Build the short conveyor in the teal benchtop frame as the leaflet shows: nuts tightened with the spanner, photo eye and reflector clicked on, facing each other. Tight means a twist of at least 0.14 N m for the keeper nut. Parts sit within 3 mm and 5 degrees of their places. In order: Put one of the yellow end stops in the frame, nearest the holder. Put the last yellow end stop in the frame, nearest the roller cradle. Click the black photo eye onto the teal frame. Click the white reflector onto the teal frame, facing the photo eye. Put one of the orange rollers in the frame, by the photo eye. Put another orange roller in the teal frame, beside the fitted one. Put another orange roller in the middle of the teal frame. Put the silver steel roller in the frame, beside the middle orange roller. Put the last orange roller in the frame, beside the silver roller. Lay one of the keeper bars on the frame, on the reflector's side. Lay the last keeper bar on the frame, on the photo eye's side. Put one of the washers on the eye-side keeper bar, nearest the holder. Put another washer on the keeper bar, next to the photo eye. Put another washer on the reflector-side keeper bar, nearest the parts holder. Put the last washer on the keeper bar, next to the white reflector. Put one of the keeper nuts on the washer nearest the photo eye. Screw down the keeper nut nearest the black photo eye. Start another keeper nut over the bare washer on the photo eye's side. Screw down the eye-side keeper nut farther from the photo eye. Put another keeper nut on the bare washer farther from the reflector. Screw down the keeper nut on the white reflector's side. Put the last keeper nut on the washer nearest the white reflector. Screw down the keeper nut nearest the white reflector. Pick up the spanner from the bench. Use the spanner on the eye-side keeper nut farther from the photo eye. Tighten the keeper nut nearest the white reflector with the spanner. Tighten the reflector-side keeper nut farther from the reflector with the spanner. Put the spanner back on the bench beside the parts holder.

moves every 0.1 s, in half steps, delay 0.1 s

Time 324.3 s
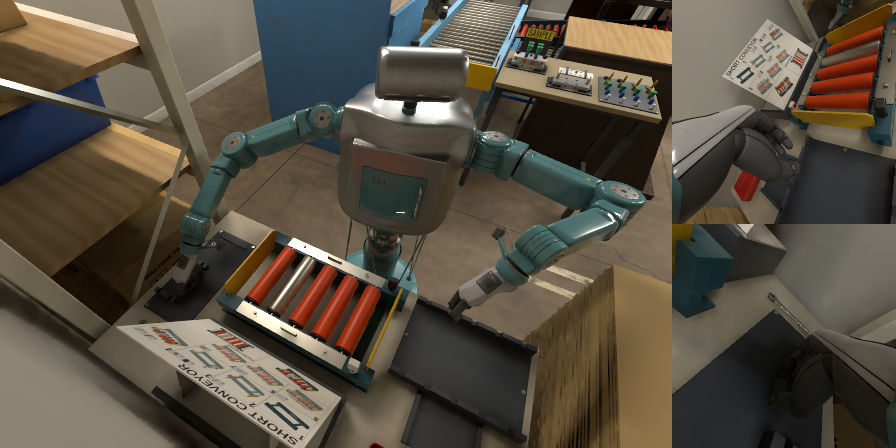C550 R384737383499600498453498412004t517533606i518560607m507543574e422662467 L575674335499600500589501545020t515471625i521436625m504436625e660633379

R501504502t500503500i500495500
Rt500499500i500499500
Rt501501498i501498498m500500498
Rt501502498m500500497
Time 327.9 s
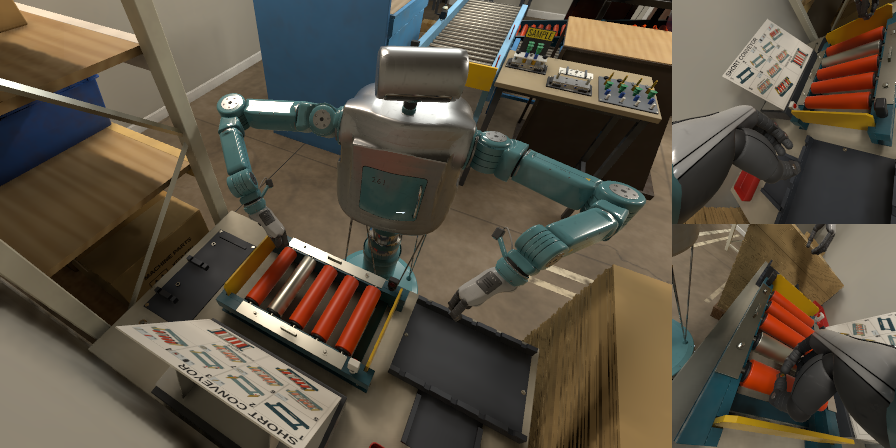C550 R457705404500600499571499429002t518534606i519557608m507544564e419640486 L575674335499600500589501545020t515471625i521436625m504436625e660633379

R577524522502462499500
R566526518502468499500
R553528514500476500500e501530473
R533530509500486500500
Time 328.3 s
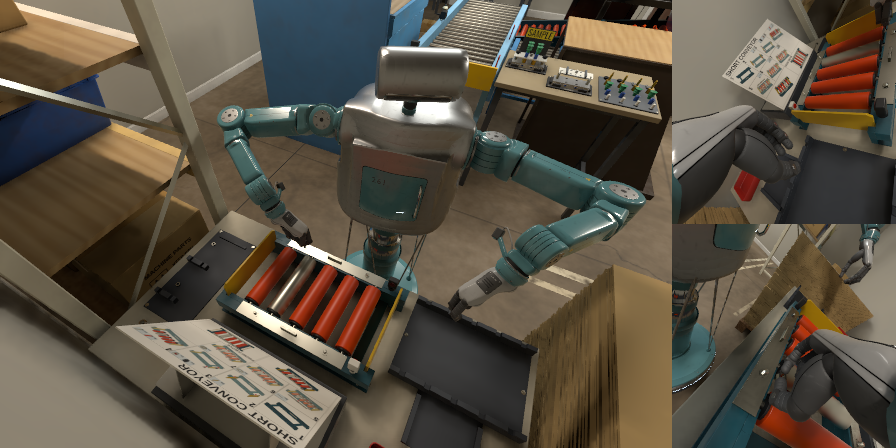C550 R472710408500600499586499449002t518534606i519557608m507544564e419647481 L575674335499600500589501545020t515471625i521436625m504436625e660633379

R515528503
R504518502
R500506500
hold
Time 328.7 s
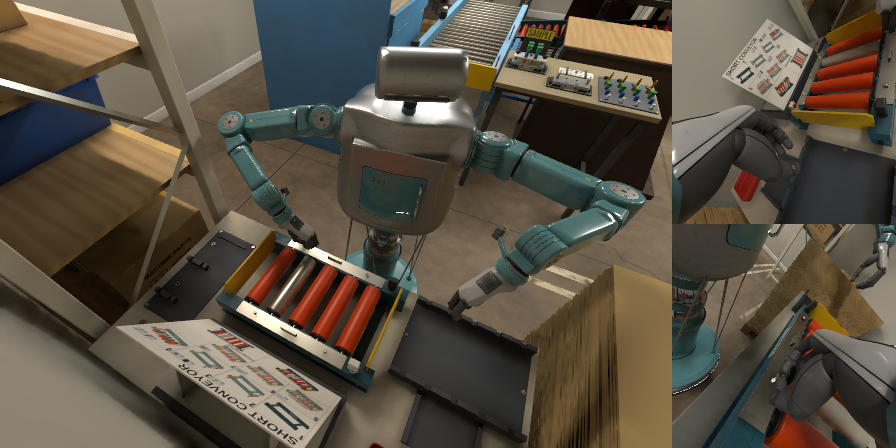C550 R476714409500600499588499453002t518534606i519557608m507544564e419651479 L575674335499600500589501545020t515471625i521436625m504436625e660633379

hold
R500500500
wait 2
R502506499
R502512499
R500516500
R500514500
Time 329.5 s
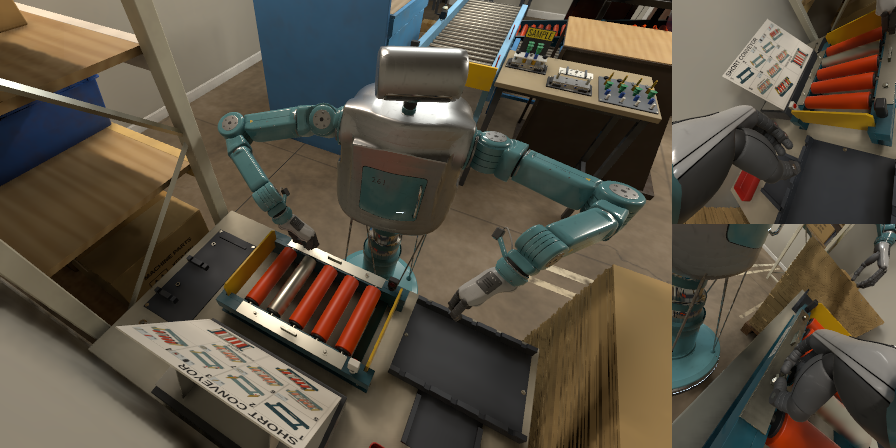C550 R476716409500600499588499453002t518534606i519557608m507544564e419651478 L575674335499600500589501545020t515471625i521436625m504436625e660633379

R500508500
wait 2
Rt500502499i500499499m500500501
Rt500498500i500504500m500500502
Rt499498500i501505500m500500503
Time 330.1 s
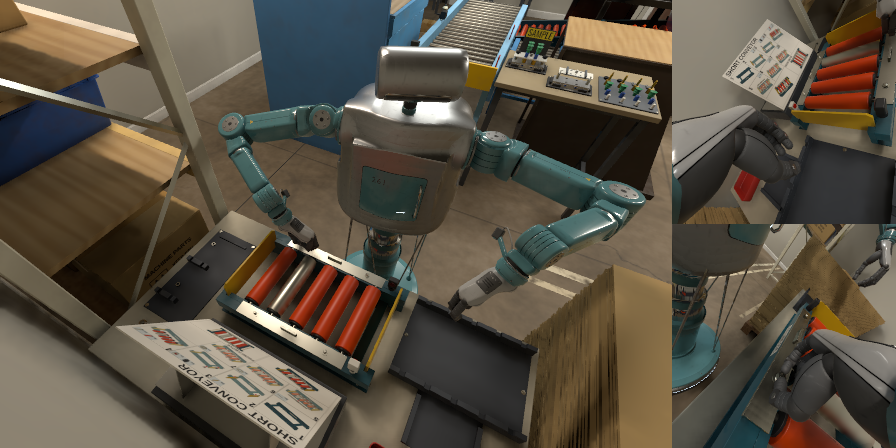C550 R476717409500600499588499453002t518534606i519557608m507544565e419652478 L575674335499600500589501545020t515471625i521436625m504436625e660633379

Rt496498500i504503500m500500503
Rt492500500i507500500m500500503
Rt490502500i508497500
Rt493503500i505496500m500500502
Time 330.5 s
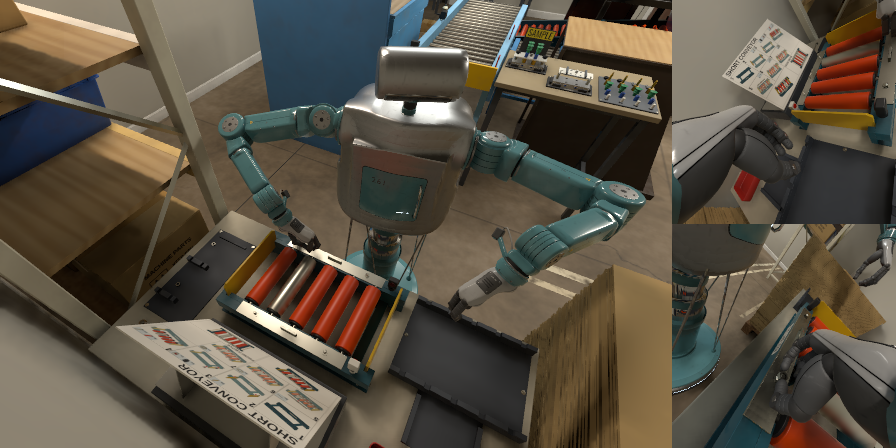C550 R476718409500600499588499453006t514532606i523561608m507544568e419652478 L575674335499600500589501545020t515471625i521436625m504436625e660633379

Rt498504500i501495500
Rt503506499i498493499
Rt505507499i496493498m500500501
Rt505505499
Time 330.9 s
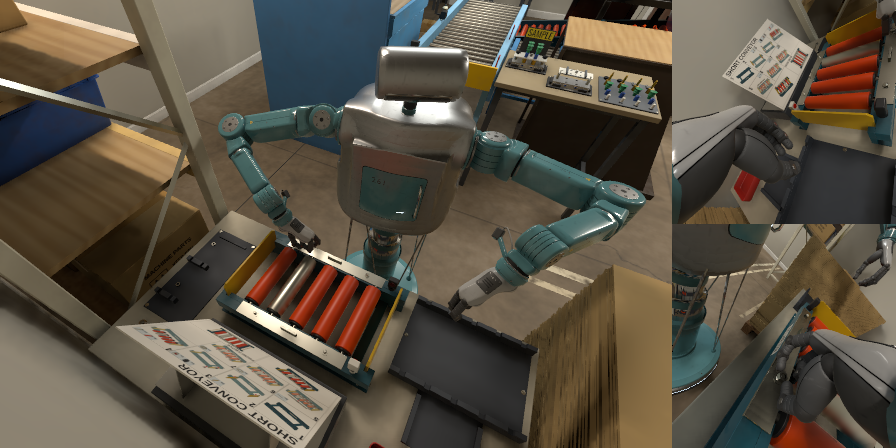C550 R476718409500600499588499453000t508536606i527556608m507544570e419652478 L575674335499600500589501545020t515471625i521436625m504436625e660633379

Rt505503499
Rt505503498i497497498
Rt506503498i496497498
Rt506503498m500500501
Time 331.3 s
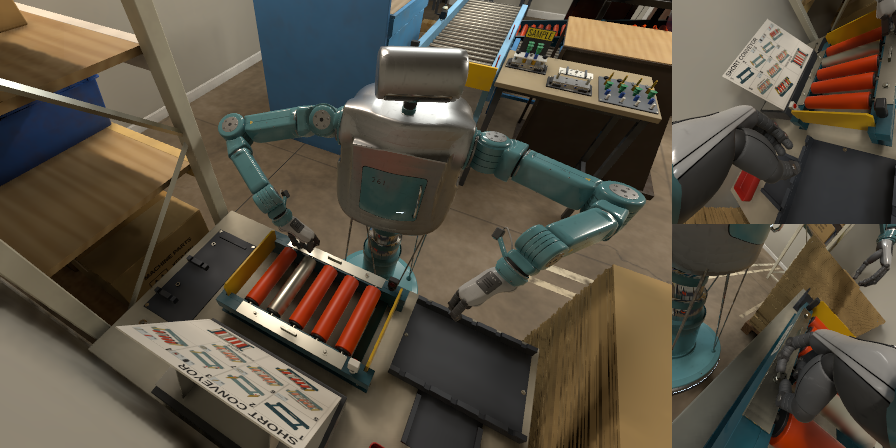C550 R476717409500600499588499453000t511536607i526555608m507544571e419652478 L575674335499600500589501545020t515471625i521436625m504436625e660633379

Rt507503498i496497498
Ri496497498
Rt506505498
Rt505505497
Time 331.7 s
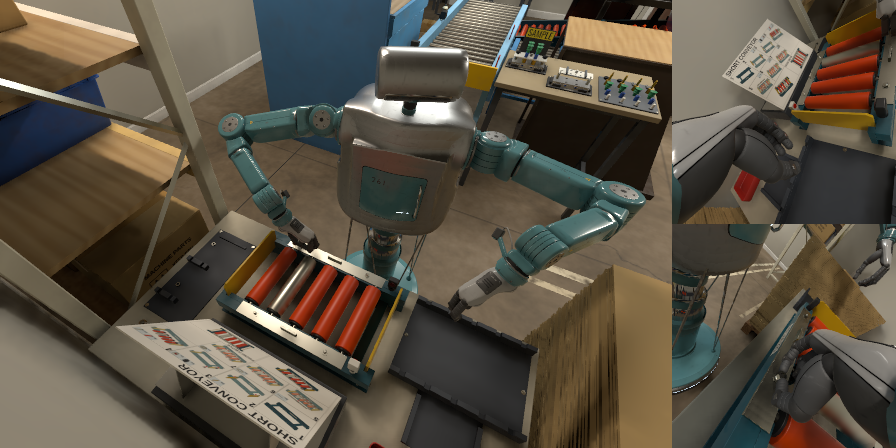C550 R475717408500600499588499453001t516534607i521557609m507544571e419652478 L575674335499600500589501545020t515471625i521436625m504436625e660633379

Rt503500499i499501500
Rt502498499i499504500
Ri499505500
Rt498498499i502503499
